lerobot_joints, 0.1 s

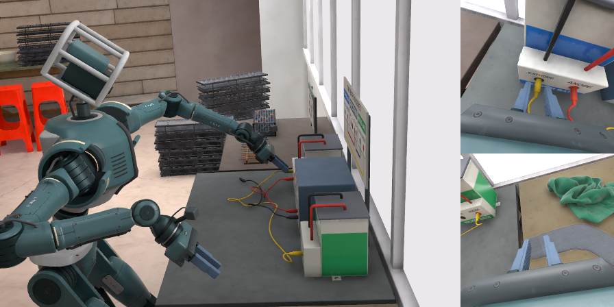R joints 117 106 -118 129 -119 52 32, 422 -421 951, 71 1 -70, 1 -100 0, 26. L joints 96 67 -121 77 -95 22 19, 611 493 865, 71 0 -71, 1 -100 1, 26. Torso joints 350. Base. Camera 571 -1661 1638, -7 95 -31, 100 6 -6
{"right_j1.pos": 116.7, "right_j2.pos": 105.7, "right_j3.pos": -118.1, "right_j4.pos": 129.3, "right_j5.pos": -119.0, "right_j6.pos": 52.3, "right_j7.pos": 32.2, "right_grip.pos": 24, "left_j1.pos": 96.5, "left_j2.pos": 66.9, "left_j3.pos": -121.2, "left_j4.pos": 76.7, "left_j5.pos": -95.5, "left_j6.pos": 22.0, "left_j7.pos": 19.2, "left_grip.pos": 24, "t1.pos": 349.8, "forward.pos": 0.0, "left.pos": 0.0, "turn_left.pos": 0.0}

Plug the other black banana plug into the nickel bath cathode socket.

{"right_j1.pos": 116.7, "right_j2.pos": 105.7, "right_j3.pos": -118.1, "right_j4.pos": 129.3, "right_j5.pos": -119.0, "right_j6.pos": 52.3, "right_j7.pos": 32.2, "right_grip.pos": 24, "left_j1.pos": 98.7, "left_j2.pos": 67.9, "left_j3.pos": -122.0, "left_j4.pos": 81.9, "left_j5.pos": -112.8, "left_j6.pos": 26.9, "left_j7.pos": 40.7, "left_grip.pos": 24, "t1.pos": 349.8, "forward.pos": 0.1, "left.pos": 0.0, "turn_left.pos": 0.0}
